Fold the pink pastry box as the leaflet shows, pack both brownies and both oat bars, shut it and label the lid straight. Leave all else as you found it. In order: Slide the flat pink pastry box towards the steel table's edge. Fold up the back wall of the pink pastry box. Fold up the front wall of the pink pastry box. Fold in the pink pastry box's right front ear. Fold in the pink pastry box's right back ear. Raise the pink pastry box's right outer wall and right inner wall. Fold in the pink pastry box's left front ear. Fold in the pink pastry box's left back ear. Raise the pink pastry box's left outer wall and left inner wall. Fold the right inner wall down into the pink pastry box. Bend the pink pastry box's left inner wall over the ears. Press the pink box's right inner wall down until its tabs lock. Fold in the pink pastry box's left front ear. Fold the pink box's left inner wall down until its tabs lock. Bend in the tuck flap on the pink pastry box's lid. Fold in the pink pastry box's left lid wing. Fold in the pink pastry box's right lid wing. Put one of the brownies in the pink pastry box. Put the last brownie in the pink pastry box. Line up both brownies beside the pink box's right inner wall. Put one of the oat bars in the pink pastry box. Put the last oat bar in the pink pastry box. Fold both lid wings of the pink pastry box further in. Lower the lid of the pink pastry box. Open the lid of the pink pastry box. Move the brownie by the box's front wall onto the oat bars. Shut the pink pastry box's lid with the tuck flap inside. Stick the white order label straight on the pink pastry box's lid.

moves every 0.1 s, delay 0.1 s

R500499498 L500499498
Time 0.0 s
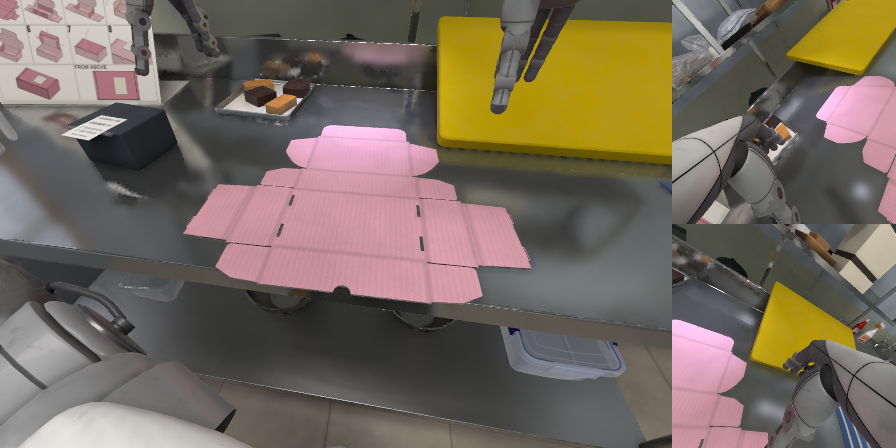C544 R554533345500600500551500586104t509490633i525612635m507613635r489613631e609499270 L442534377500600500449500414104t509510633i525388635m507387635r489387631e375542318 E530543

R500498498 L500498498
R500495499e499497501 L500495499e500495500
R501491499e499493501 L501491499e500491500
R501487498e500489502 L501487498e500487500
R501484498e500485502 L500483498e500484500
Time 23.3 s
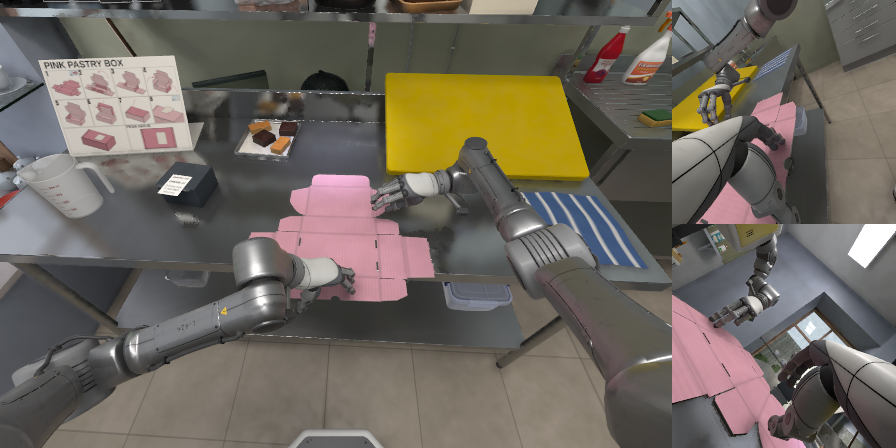C549 R534646389428569508433434466049t513518634i526583635m506583635r489543572e586601316 L497655326501600501413501451104t509510633i526388635m507388635r489457571e398628277 E500549

R499509497 L500511499
R498502497 L500509499m501500500
R494499495 L500506499
R489499493
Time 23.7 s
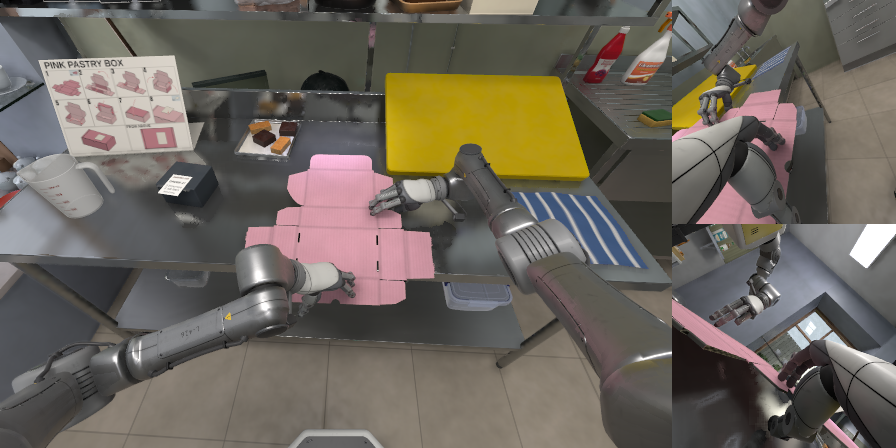C549 R534649389428568508433434466049t513518634i526584635m506583635r489543572e585601316 L497659326502600501413502451104t509510633i526388635m507387635r489457571e398629276 E500549

R485499491 Lm500500501
R484499491e504511492 L499502499
R484499491
R486499492 L499500499m499500501
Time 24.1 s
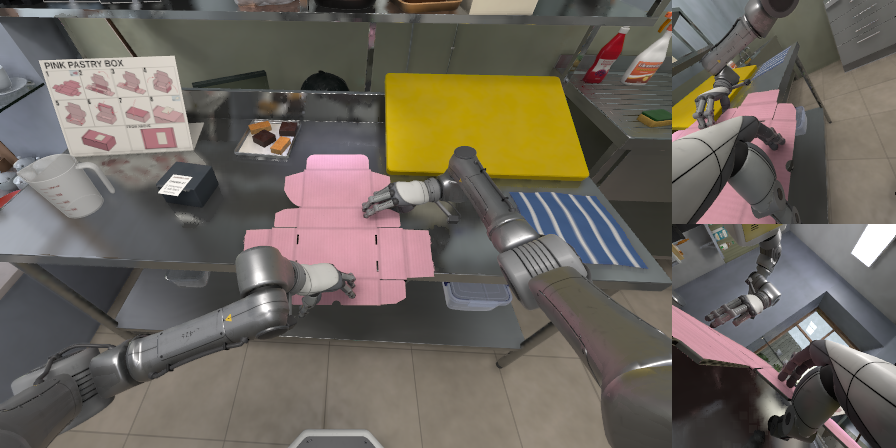C549 R528649386428569508433434466049t513518634i525584635m506583635r489543572e587607311 L497659326502600502413503451104t509510633i526388635m508387635r489457571e398629275 E500549

R491499494 L499491500
L499479501
L500473501m499498500
L500472501m500499499
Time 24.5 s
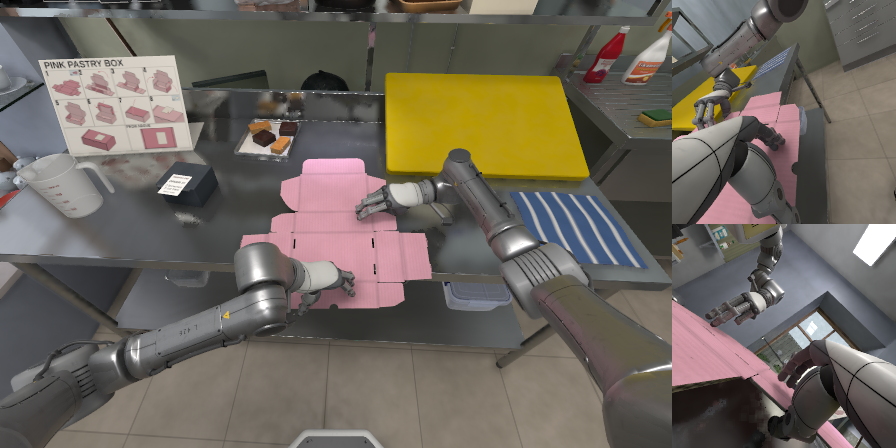C549 R525649385428569508433434466050t513518634i526584635m506584635r489543572e588609310 L497654326501600501413502451104t509510633i526388635m507388636r489457571e398627279 E500549

R500499498500500500500 L499477507502503501500m500500499
L499483516504507501500
L498492527506511501500
L497498535508514501500
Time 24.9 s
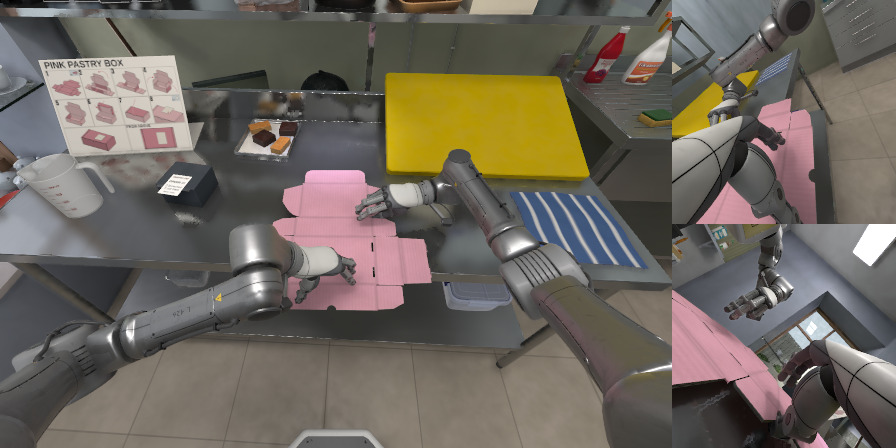C549 R525649385428569508433434466050t513518634i526584635m506584635r489543572e587609310 L497646331501600505410502457104t509510633i526388635m507387635r489457571e397622287 E500549

L496500539509516501500
L496501540509516501500
R500498498 L496501540510516501500
L496502539510515501500e501482519
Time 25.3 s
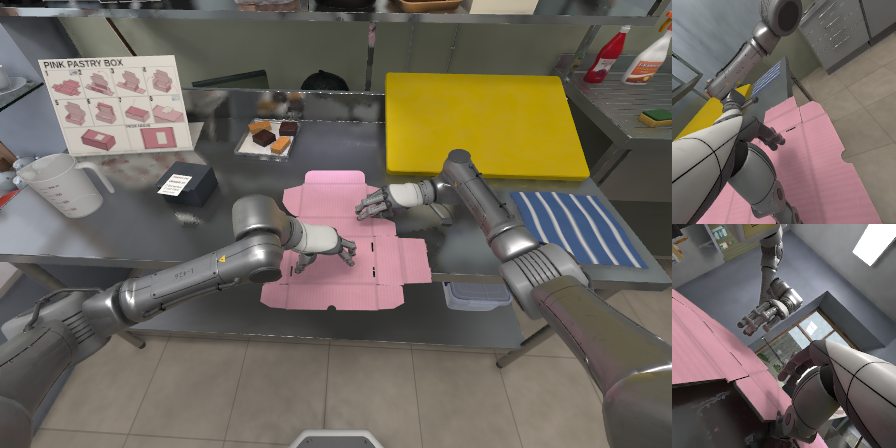C549 R525649385428569508433434466050t513518634i526584635m506584635r489543572e588609309 L496646346501599515403504476104t509510633i526388635m507387635r489457571e395614294 E500549

L497508530508512501500
L498515519505508501500
L499519508
L500519502501501502500
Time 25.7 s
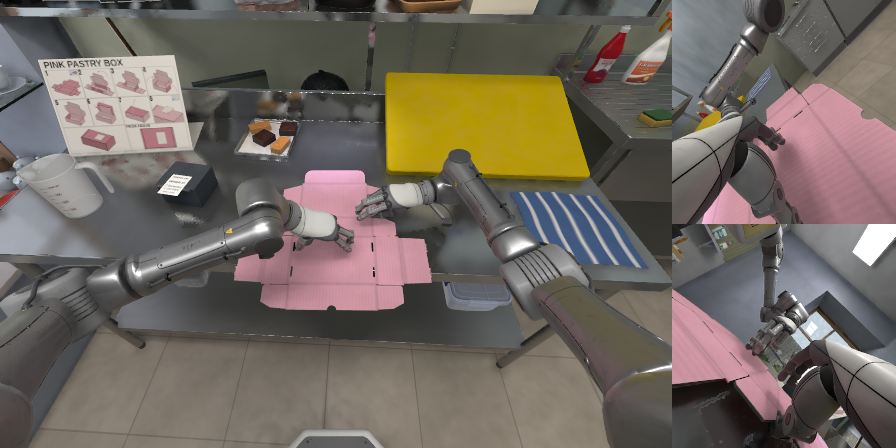C549 R525649384428569508433434466050t513518634i526584635m506584635r489543572e588609309 L495650359503597525400504494104t509510633i526388635m507387635r489457571e395609299 E500549

L501517499500499503500
L501515498500499503500
L500513498500499503500
Rt501504500 L500512499
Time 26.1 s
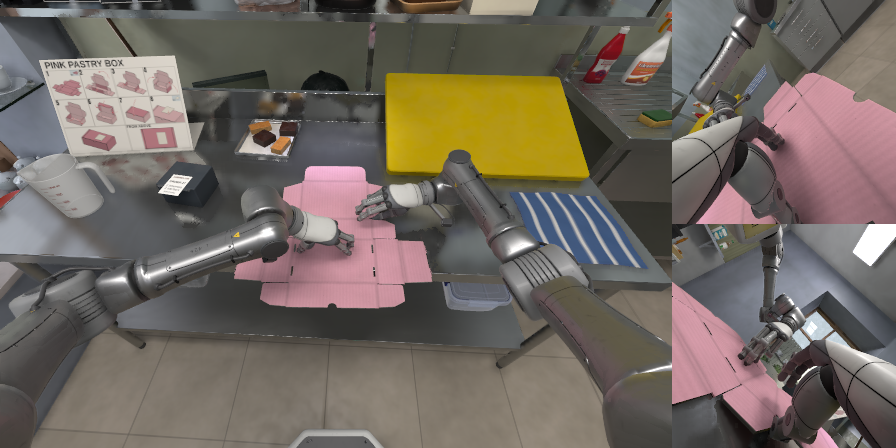C549 R525649385428569508433434466052t513515634i526584635m506584635r489543572e588609310 L495655361502597526400503495104t509510633i525387635m507387635r489457571e397611300 E500549

hold
Rt501505500 Li502502500
R499499499t501506500
R495497494502498500500 Lt500498501i503502501
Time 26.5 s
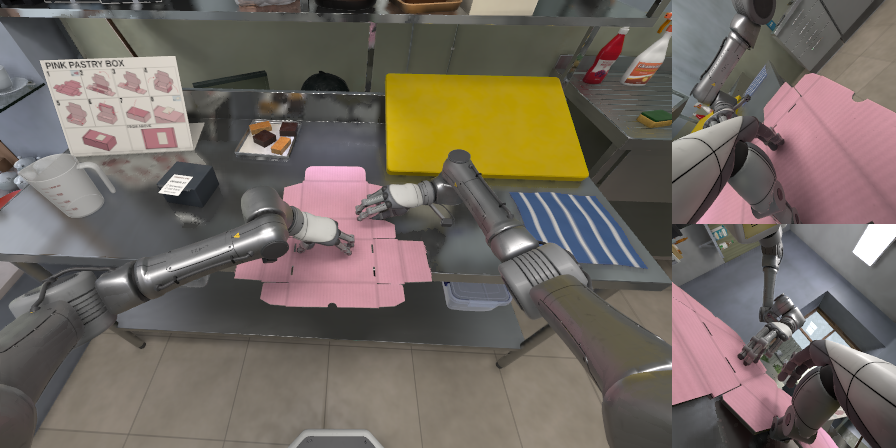C549 R525649385428569508433434466052t513515634i526584635m506584635r489543572e587609311 L495655361502596527400504495104t509511633i524387634m507387635r489457571e397611300 E500549

R491495488505496500500t501507500 Li503504502
R491493485509495499500 Li503503501
R493491485512495499500t502514499
R495490483515496499500t503519499 Lt501496501
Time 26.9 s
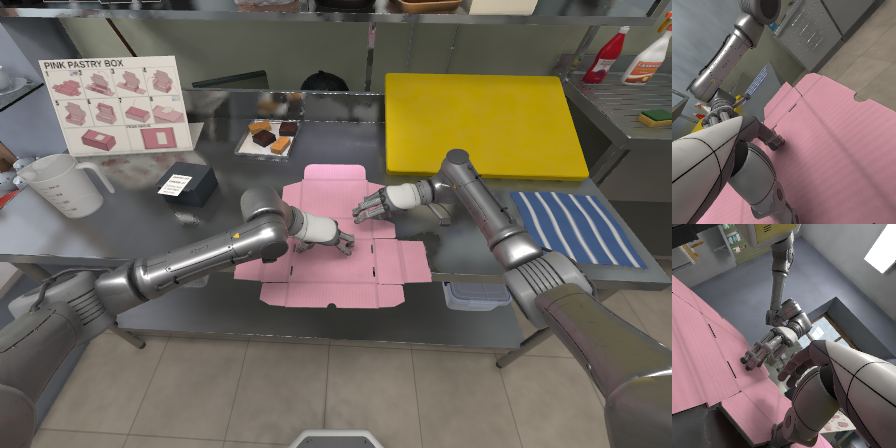C549 R523647381428569511434439457062t511505634i526584635m506584635r489543572e589611307 L495655361502596526400504495104t508513632i525389635m507387635r489457571e397611299 E500549

R496489482516496500500t504523499 Li503500500
R497491480516496500500t504526498 Lt501494502
R497493480516497500500t505528498
R496496480516497501500t505528498 Lt501494502
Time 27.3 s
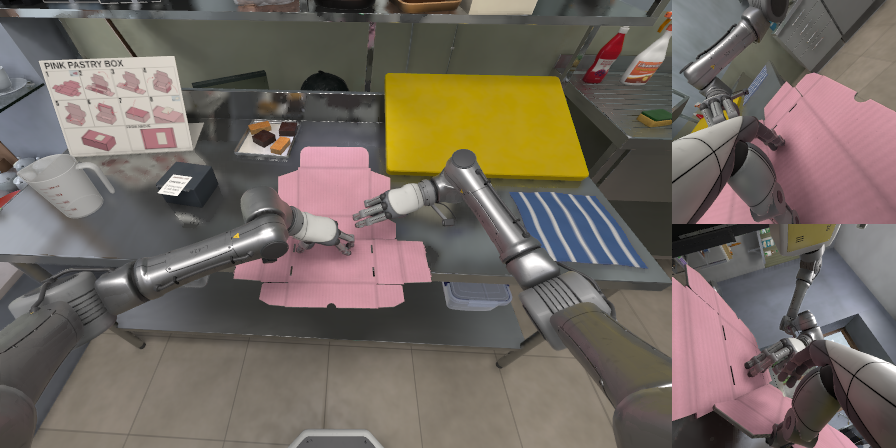C549 R523643376429566526436455438057t512510634i526584635m506584635r489543572e597617298 L495655361502596526400504495104t508512632i525389635m507387635r489457571e397611299 E500549

R496498479516498501500t505527497e512513479 Lt501494502i503499500
R496500479516498502500t504522497e512513477 Lt501494502
R497500480517499502500 Lt501494502
R499501480517499501500t501508499
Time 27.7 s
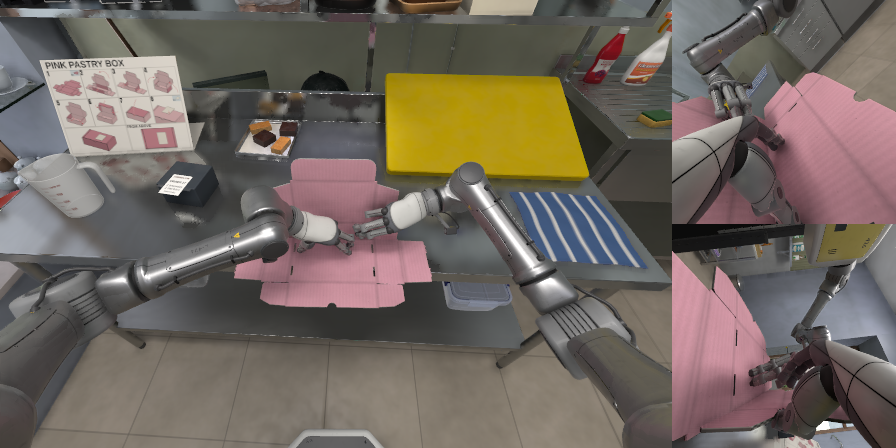C549 R522642369428559537437468429040t515527633i526584635m506584635r489543572e602621292 L495655361502596527400504495104t509510633i525387635m507387635r489457571e397611300 E500549

R499501481516499501500t501507499
R498500487511499501500t501506499
Rt501506499 Li504502501
R499499497t501506499
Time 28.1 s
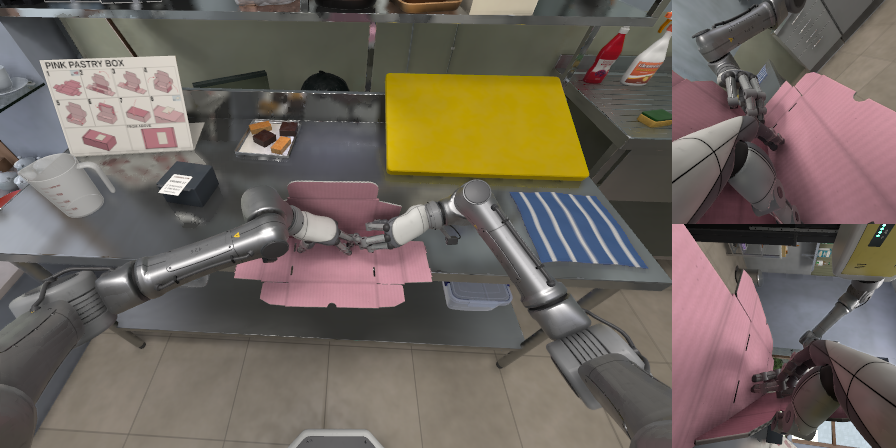C549 R522642364427550547438481424044t514523634i526584635m506584635r489544572e604626282 L495655361502596527400503495104t509510633i525386634m507387635r489457571e397611300 E500549

Rt501506499r499500499 Li504503501
R499499499498500499500t501505500
R499498506492500499500t501504500
R500497514485501499500r501500500 Li503504501
R500498520481501500500t501504500
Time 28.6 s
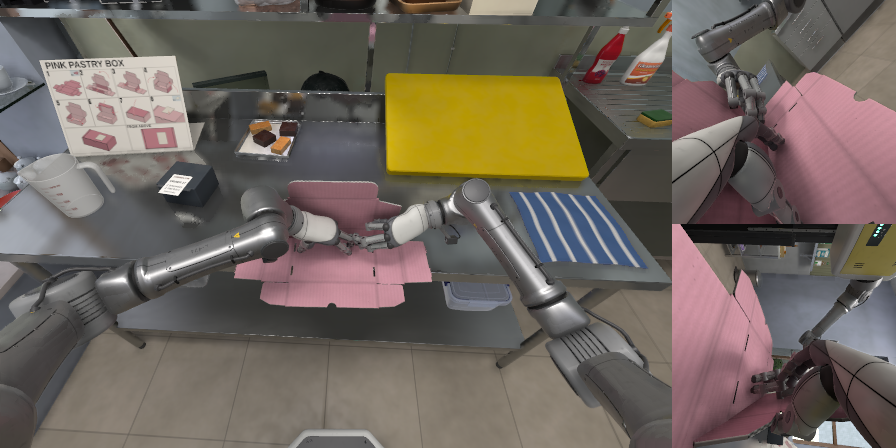C549 R522642365427552544438478424045t514522634i526584635m506584635r489544571e604625284 L495655361502596527400504494104t509510633i526386634m507387635r489457571e397611300 E500549

R500500521479501500500t500502500
R500503521479501499500t500501500
R500505520480502499500t500499500 Li503505502
R501506517482503500500t500498500
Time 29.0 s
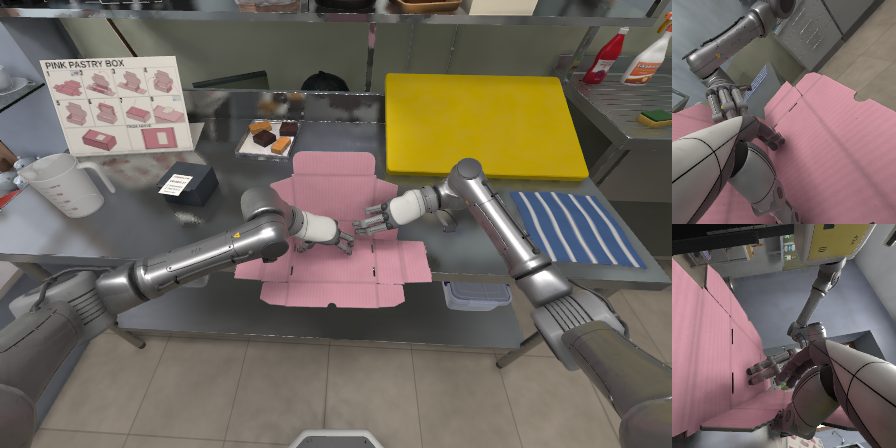C549 R522642373428563529438458434044t514523634i526584635m506584635r490544571e599619296 L495655361502596527400504494104t509510633i526386634m507387635r489457571e397611300 E500549

R504506515484503501500t500497500
R511503513488503500500t500497500 Li503505502
R518498511493502500500t500497500
R522491505497501500500 Lt501495502i503506502
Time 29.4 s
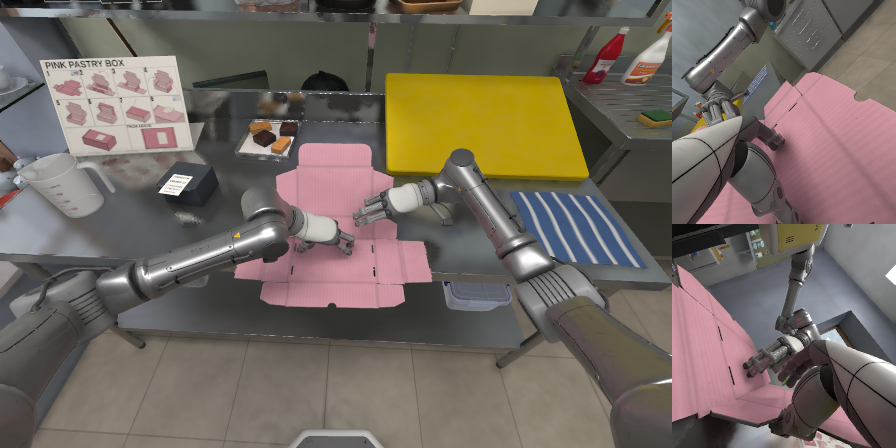C549 R523644379428567517436445447047t514520634i526584635m506584635r490544571e594614304 L495655361502596526400504494104t509510633i526387635m507387635r489457571e398611300 E500549

R520486498
R515480489t500499500
R510477483499501499500e523500486 L499510498
R503482483496505496500 L499502498i503506502
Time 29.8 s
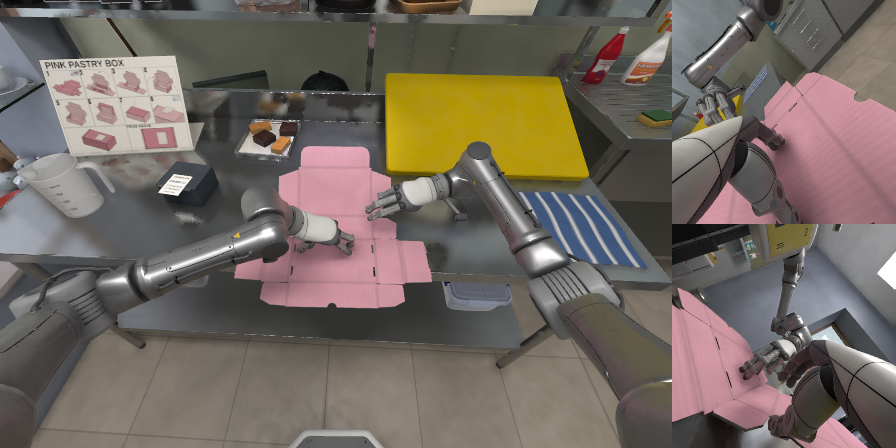C549 R531639378428568516435443449049t513519634i526583635m506584635r490544571e599612303 L495655361502596526400504494104t509511633i526387635m507387635r489457571e397611300 E500549

R499490487492510493500 L498494499497500504500t501494502
R496495489490512491500 L496491499493502503500
R496495489490512490500 L492490499487504501500t500501500
R496495489490512490500 L491494498483506500500t499504499i498498499
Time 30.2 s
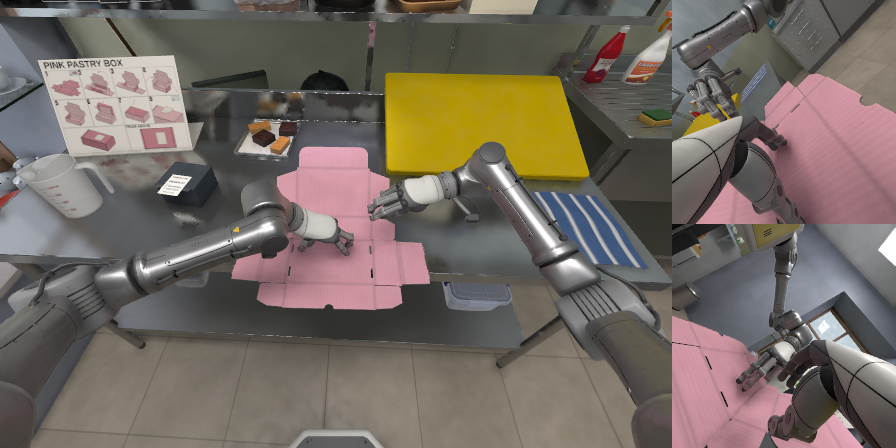C549 R531634372437576517425446462049t513518634i526583635m506584635r490544571e608613294 L494653360500598522400501495099t509505634i528392636m507387635r489457571e397608301 E500549

R497496489490513490500 L491498498483506500500t499505498i497495498
R498496490491513490500 L494504499488504500500
R498496490491513491500 L498510499495501502500t500501500
R497498489491513491500 L500514498499500503500
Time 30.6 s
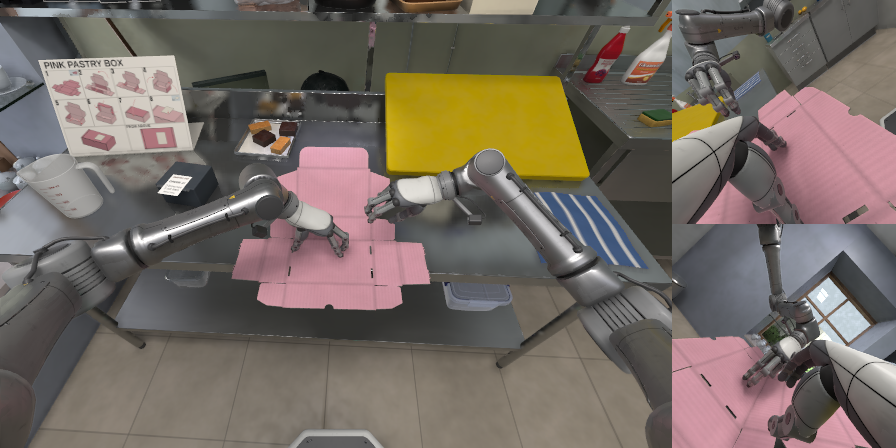C549 R531633368452586515413454484049t513518634i526583635m506584635r490544571e615611290 L491653359501600501400501502104t509510633i526393636m507387635r489457571e397601307 E500549

R497498489491514492500 L500514498500500504500
R497499489492515493500 L499515498i500494498
R498500489493515494500 Li501493498m500499502
R498501489494515495500 Li501492498m500499503
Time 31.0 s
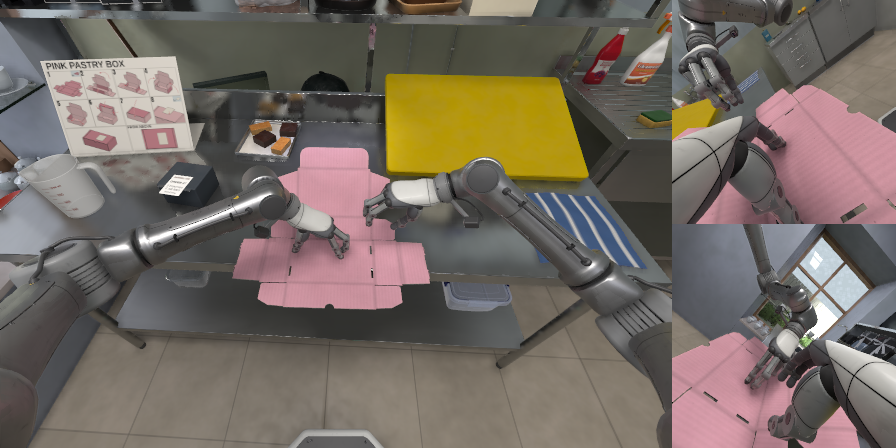C549 R531633364467594512407465511049t513518634i526583635m506584635r490544571e620609288 L491655360501600501400501503104t509510633i525392636m507387633r489457571e399602308 E500549

R498500489495515496500 Li501492497
R498500487495516496500 Lm500500504
R498500486496517497500 Li500495498
R498501485497517498500 Li500497499
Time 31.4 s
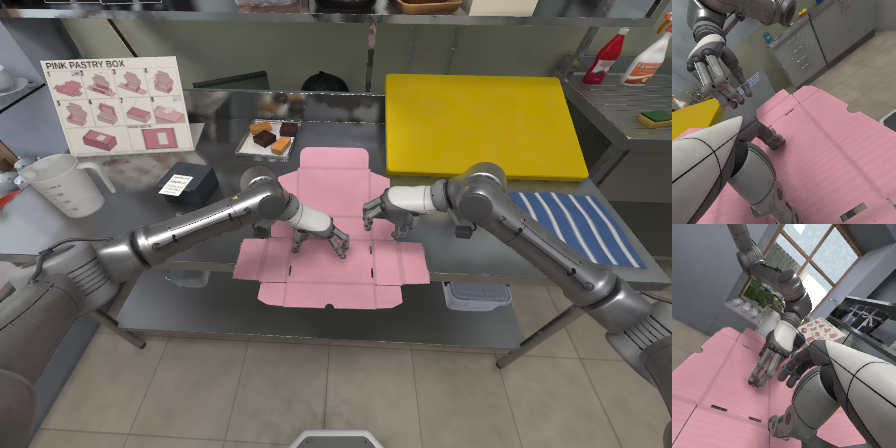C549 R530633360474596511409472531049t513518634i526583635m506584635r490544571e621611284 L491655360502600501400502502104t509511633i526387635m507388634r489457571e399602308 E500549

R498501484498517499500 Li500499500
R498501483499519500500 Li500501500m499498503
R497501481500520500500 Li500502501
R497502479501521500500 Lm499498503
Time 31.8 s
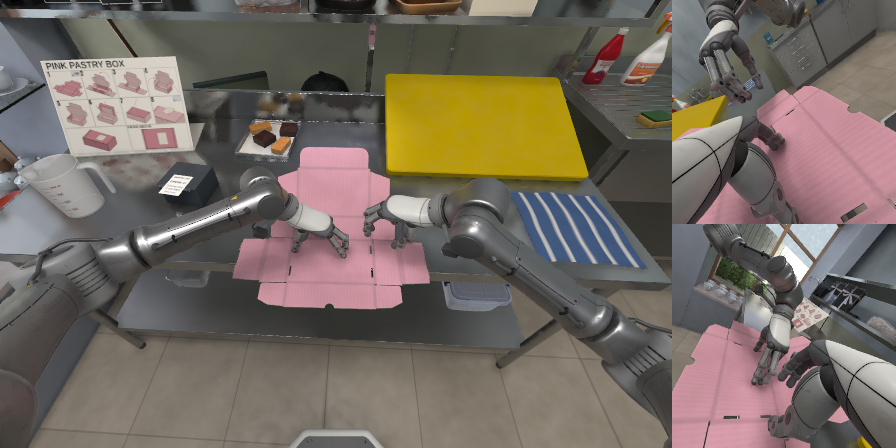C549 R529633353479597514419475554049t513518634i526583635m506584635r490544571e619619276 L491655361502600501400502502104t509511633i526387634m507388635r489457571e398602308 E500549

R496503479502521501500
R496504478503520502500 Lt500499500
R495504478504519502500 Lm499497503
R494505479505517502500
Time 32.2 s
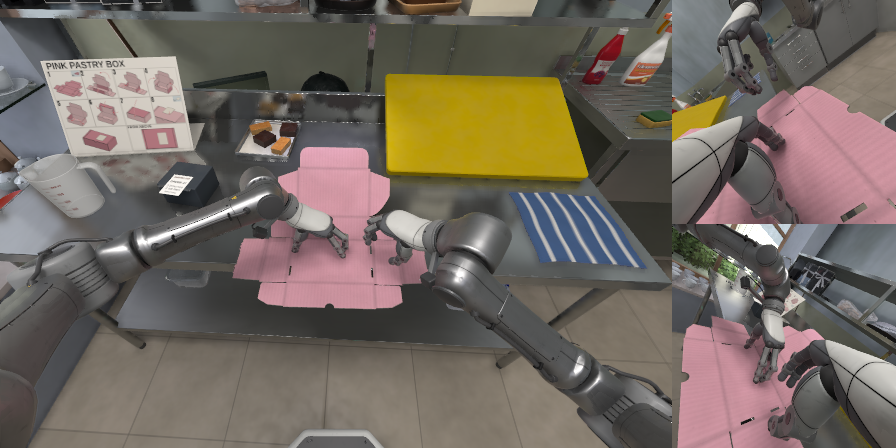C549 R528634345482596522439472574049t513518634i526583635m506584635r490544571e610632263 L491655361503600501400503502104t509510633i526388635m507388635r489457571e398602308 E500549

R493506480505515502500
R493508480506513503500
R492508480508512503500 Lm498497502
R490510478510512504500 Lt500499500
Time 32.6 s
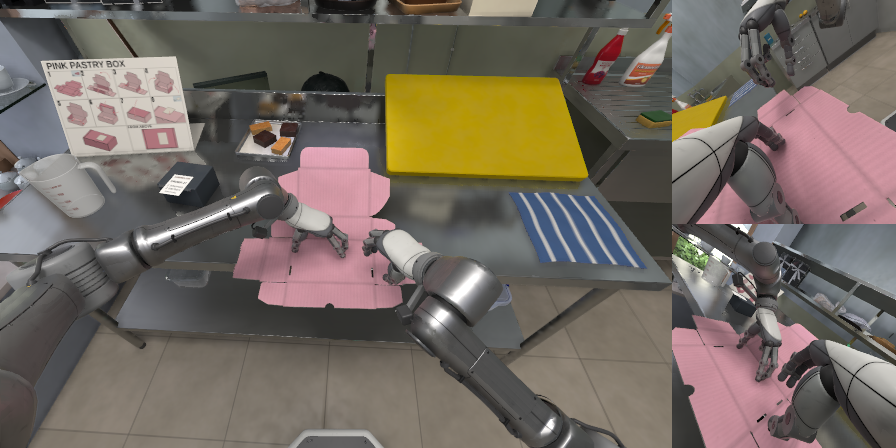C549 R525636336485593534460462584049t513518634i526583635m506584635r490544571e593645241 L492655361503600501400503502104t509510633i526388635m507388636r489457571e399603308 E500549

R488511476511512504500 Lm498497501
R487513474512512505500
R487512475512511504500e464497432 Lm498497501
R491509483508507503500e480495458 Lt500498500
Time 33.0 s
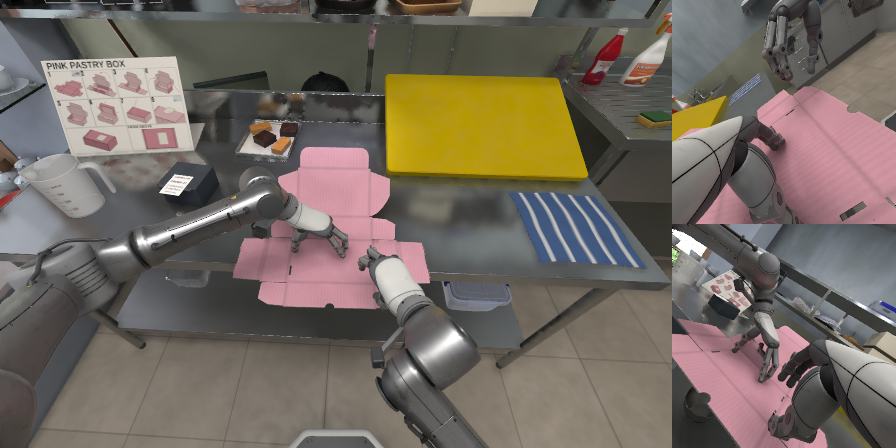C549 R521639328486586549476449583049t513518634i526583635m506584635r490544571e580647220 L491655361503600501400503503104t509510633i526388635m507387635r489457571e399603308 E500549

Lt501496501
hold
R502502501500500500500
hold
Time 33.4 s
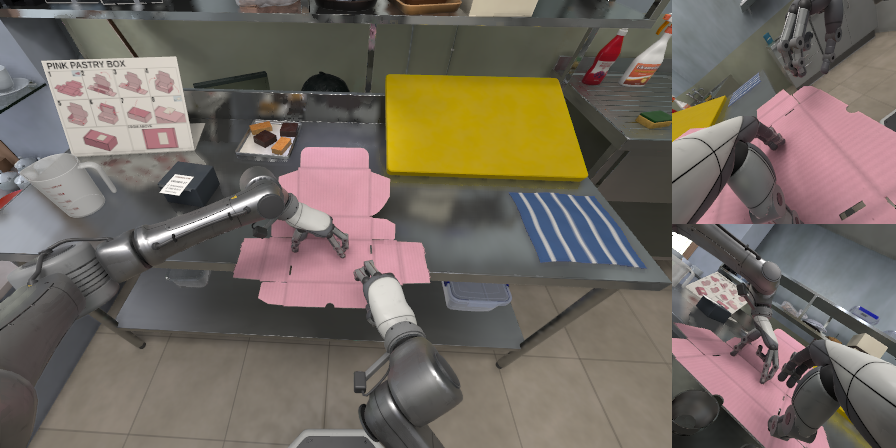C549 R518641324487582556482443580049t513518634i526583635m506584635r490544571e575646209 L491655361502600501400502503104t509509633i526388635m507387635r489457571e399602309 E500549

hold
hold
hold
R502501502
R503501502
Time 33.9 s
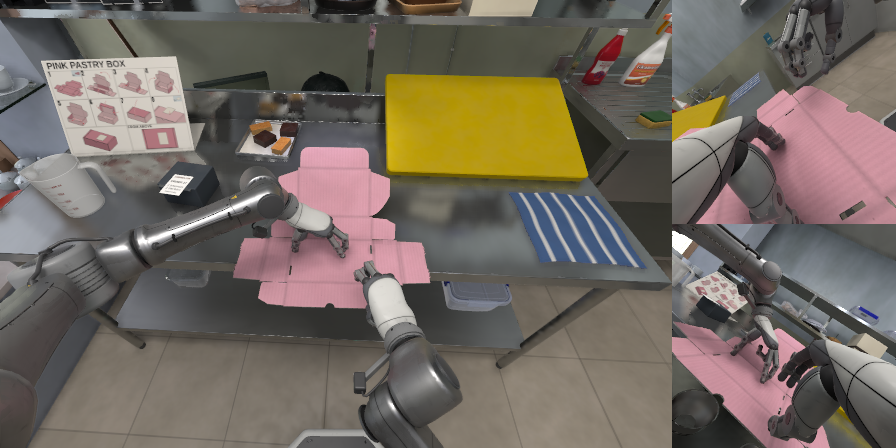C549 R518641324488582556482443580049t513518634i526583635m506584635r490544571e575646209 L491655361502600501400502503104t509509633i526388635m507387635r489457571e399602309 E500549

R503501502
R502501501
Lm498498503
hold
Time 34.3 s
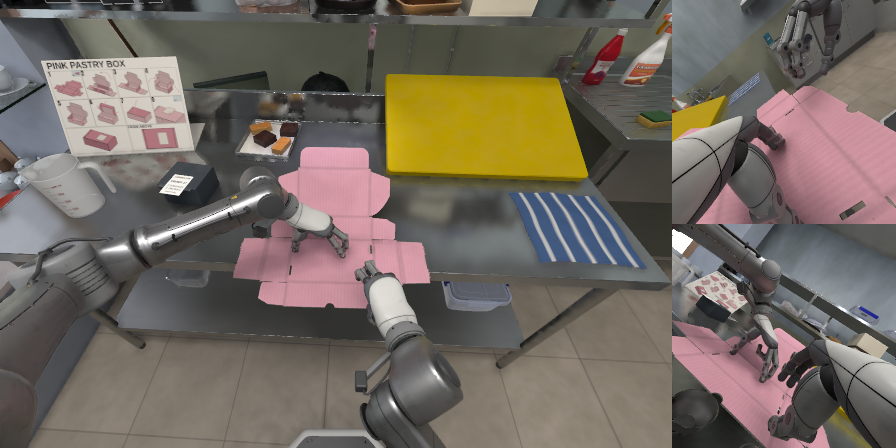C549 R519642325488582556482443580049t513518634i526583635m506584635r490544571e575646209 L491655361502600501400502503104t509509633i526388635m507387635r489457571e399602309 E500549

R501503500t500502500i500499500m500498500
R502519499t501505500i500495500m500495500 Lm498498502
R504536499500501500500t500504500i500499500m500499500e499495482
R505541501t501514497i499493499m500494498r500500498e506496489
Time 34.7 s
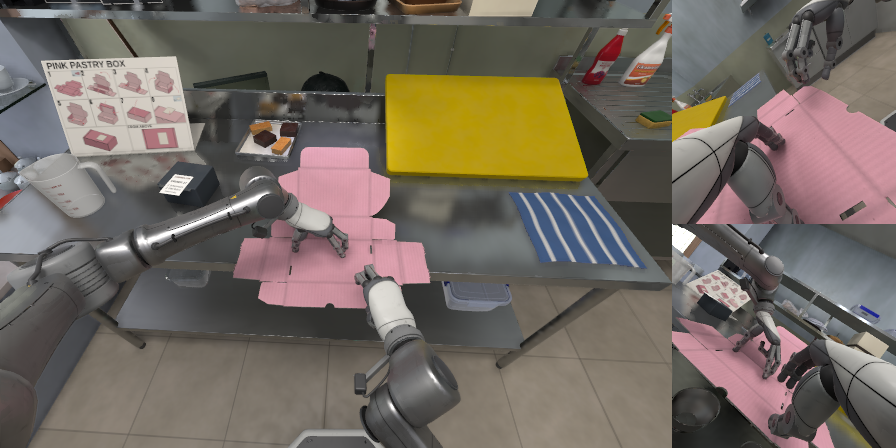C549 R519649324488582556483443580042t514522634i526580635m506580635r490544571e575645206 L491655361503600501400503503104t509508633i526388635m507387636r489457571e399602309 E500549

R504535505t500501500i500498500m500498500r500500501e508499499
R503519516t500506499i500496499m500496499r499500500e506504514
R503503523t499495501i501501500m501501501r500500501e504506524
R502485518i500501501e505505525
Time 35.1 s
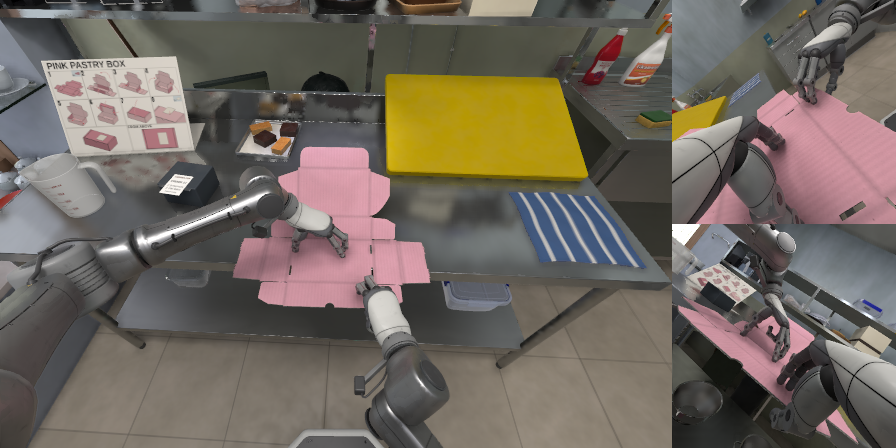C549 R520658328488582556483443580033t515528633i525577634m506577634r489544571e577645207 L491655361503600501400503503104t509508633i526388635m507387636r489457571e399602309 E500549

R501474509t499495501i500502501m500502501e501504516
R501469507
R502470511
R502474519t501505500 Lm498499501
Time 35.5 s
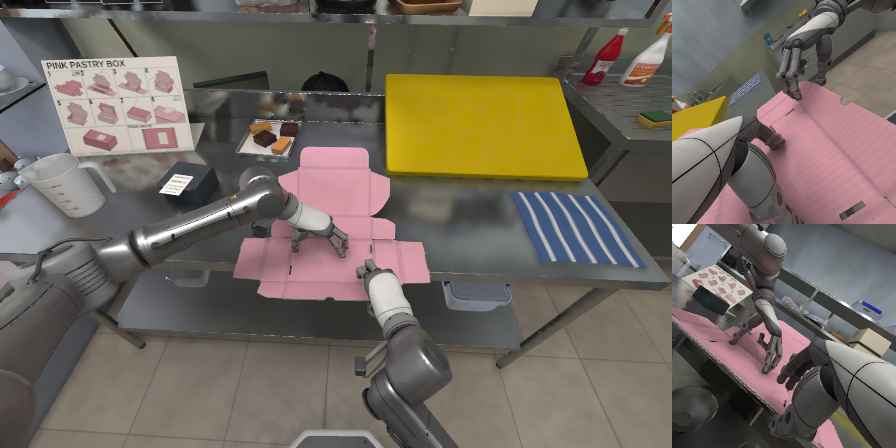C549 R520647333488582556483443580044t513518635i525579635m507579635r490544571e578647217 L492654361503600501400503503104t509508633i526388635m507387635r489457571e399602309 E500549

R502479525499500500500t501506500
R502486531497500499500t502509499
R502494535495500499500t502512499
R502504536493500499500t502513499
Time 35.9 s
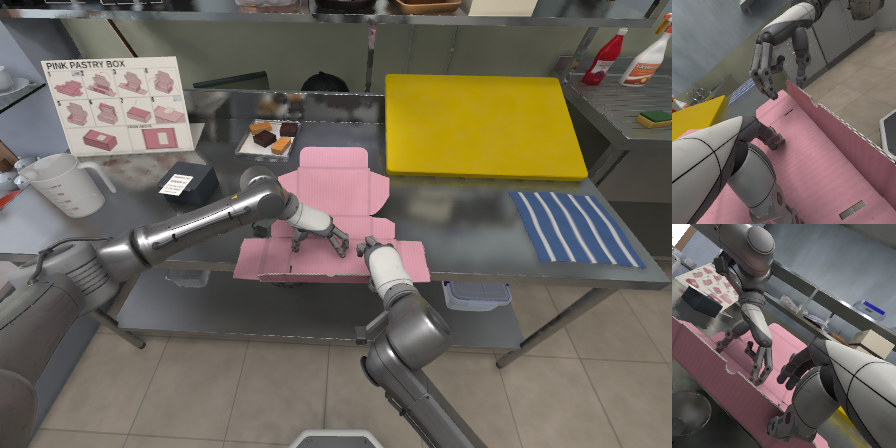C549 R520641343489583554483445582046t513516635i525579635m507579635r490544571e578648229 L491655361502600501400502503104t509508633i526388635m506387635r489457571e399602309 E500549

R502510532493500498500t502513498
R502509520t502514498
R502505509t502513498 Lm500499503
R501503503500500500500t502513498
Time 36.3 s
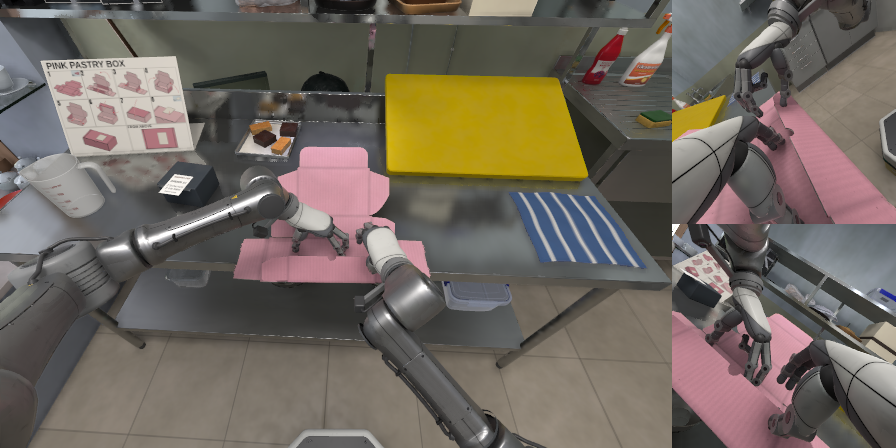C549 R521644352490588547482452586043t514520634i525579635m507579635r490544571e578648244 L491655361502600501400502503104t509508633i526388635m506387634r489457571e399602309 E500549

hold
Rt502512498 Lm501500503
R501503501
R501498491504500501500
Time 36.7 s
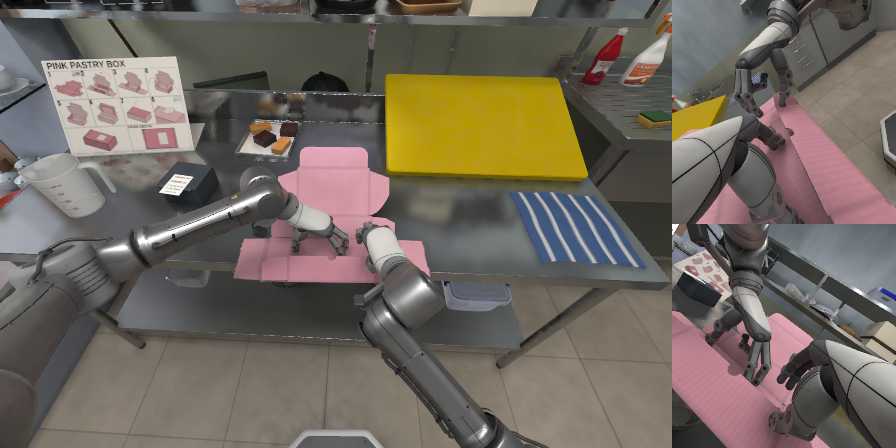C549 R521643353490588547482452586040t514523634i525579635m507579635r490544571e577648244 L491655361502600502400502502104t509508633i526388635m506387635r489457571e399602309 E500549

R501494480506500502500e503501473
R500494471507500502500t501505500e503501464
R501498469507500501500t500501501 Lm500500502
R502505470504500501500t500498501
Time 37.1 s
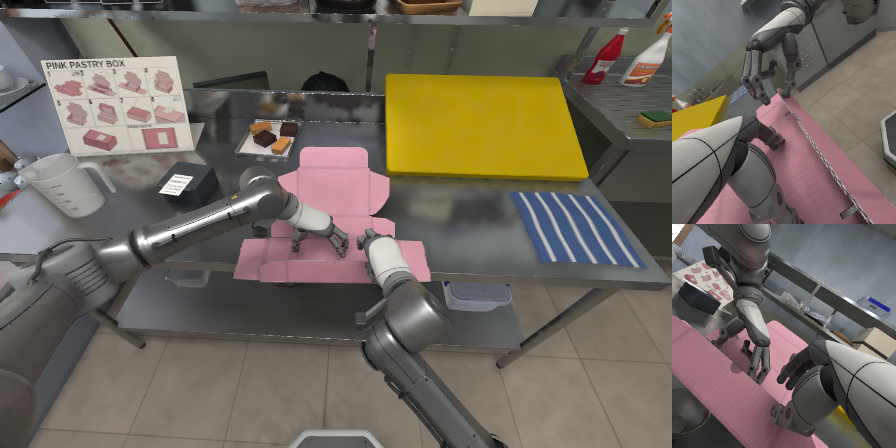C549 R520641344489584554483445582030t516532633i525579635m507579635r490544571e578648235 L491654361502600501400502502104t509508633i526388635m507387635r489457571e399602309 E500549

R506510474500501500500t499495501
R515510483494502499500t499494501
R525508492490503499500t499493501
R532508500486504498500 Lm501501502
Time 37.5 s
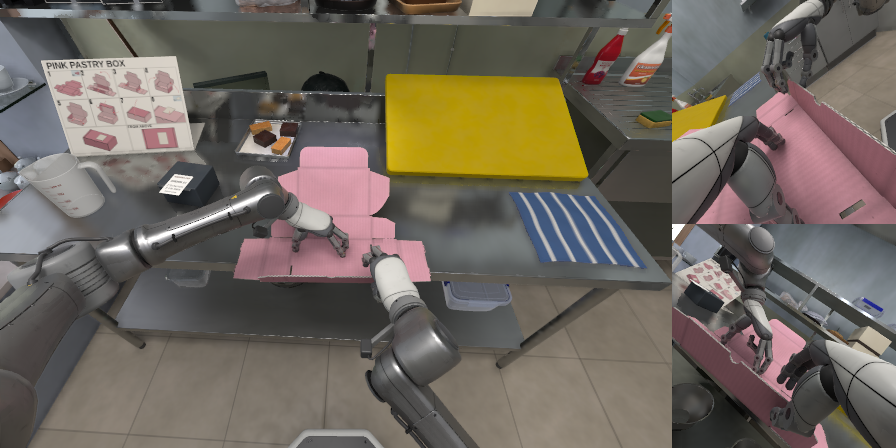C549 R524644335490585552484448584035t515527634i525579635m507579635r490544571e579648223 L492655361502600501400502502104t509508633i526388635m506386635r489457571e399602309 E500549

R533510503485504497500
R522507503489503498500
Rt500499500
L500514497
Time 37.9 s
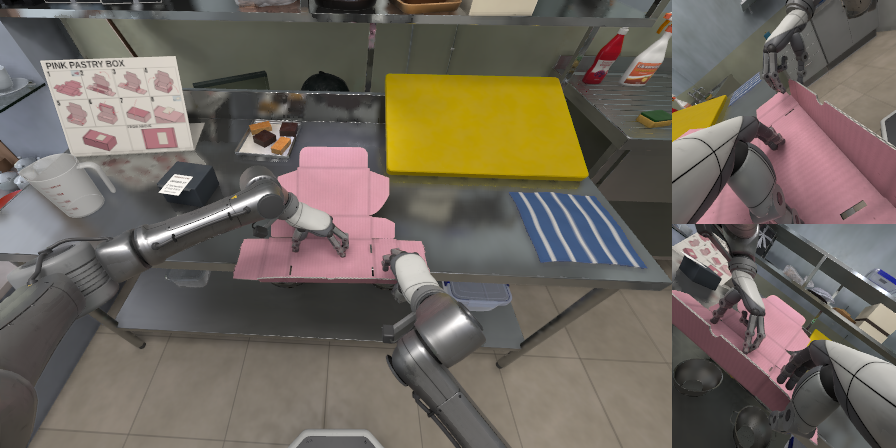C549 R535647335494593537487463592039t514523634i525579635m507579635r490544571e585647228 L491655361502600501400502502104t509508633i526388635m507387635r489457571e398602308 E500549

hold
R501500500
hold
R503501508499500500500
R504502522496499499500e507499531 Lm500501503
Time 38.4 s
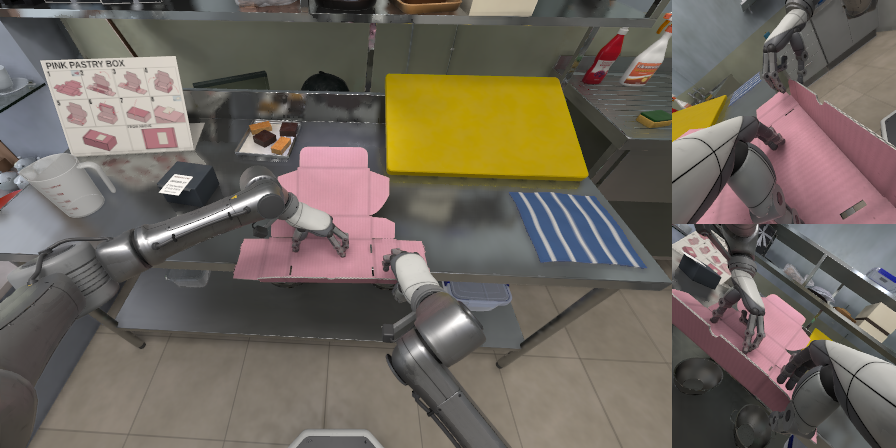C549 R535647335495593537487463592039t514523634i525579635m507579635r490544571e585647228 L491655361502600501400502502104t509508633i526388635m507387635r489457571e399602309 E500549

R503501533492499499500
R500499537489499498500
R492498535487500498500
R484498531486502498500
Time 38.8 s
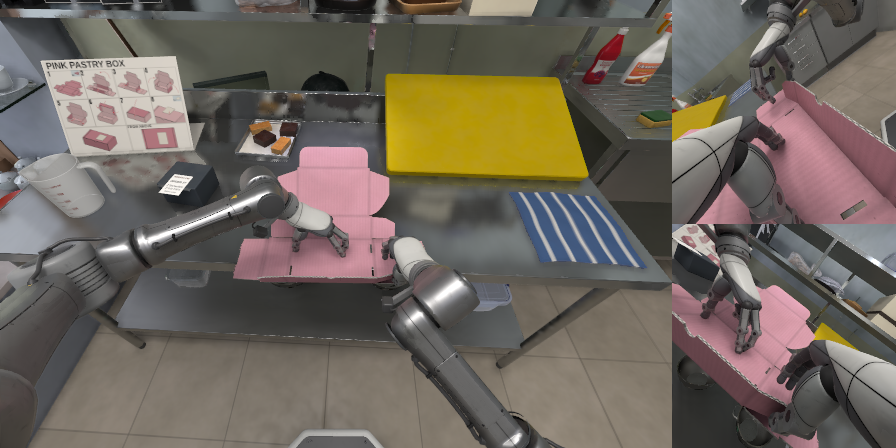C549 R535648346496596528486472595041t514521634i525579635m507579635r490544571e586646245 L491654361502600501400502502104t509508633i526388635m507387635r489457571e399602309 E500549

R478499523486505498500e475492554
R476500515486508499500t501503499e478490548
R477502506488512499500e481490537
R478504498492515500500t501503499e482493525
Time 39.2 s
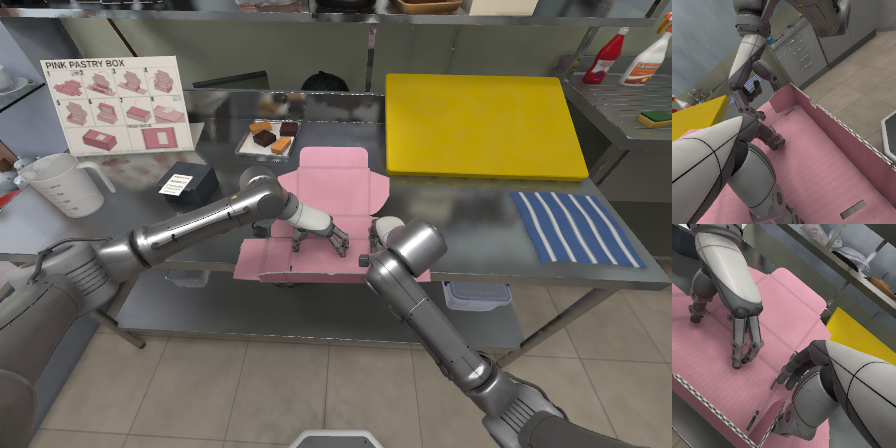C549 R526648355499600505493495600040t514522634i525579635m507579635r490544571e576642270 L492654361503600501400502502104t509508633i526388635m507387635r489457571e399602308 E500549

R478505490496515500500e487496514
R479508482498514500500e492499505
R485507482500510500500t500500501e493501500
R493505490500505500500e495502498
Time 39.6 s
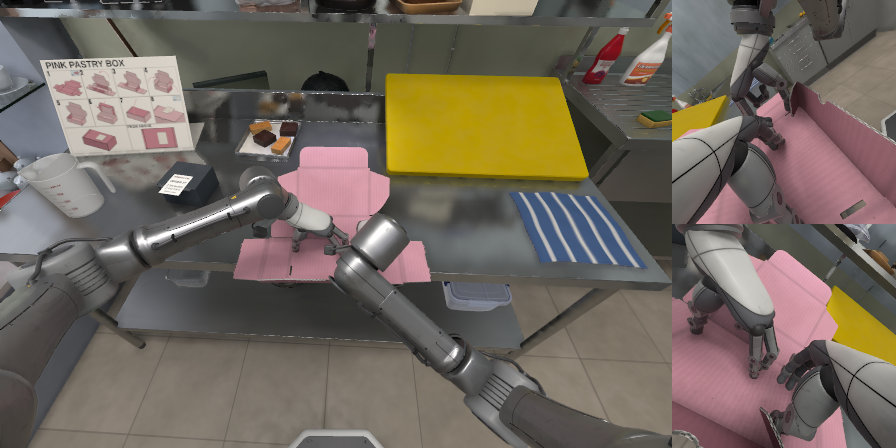C549 R518650351500600500512500599038t514524633i525579635m507579635r490544571e572641273 L492655361503600501400502502104t509508633i526388635m507387635r489457571e399602308 E500549

R504498502e504497506 Lm499502502
R515490513t500499500e513491515
R523486518500498500500t500498500
R526485519500496500500
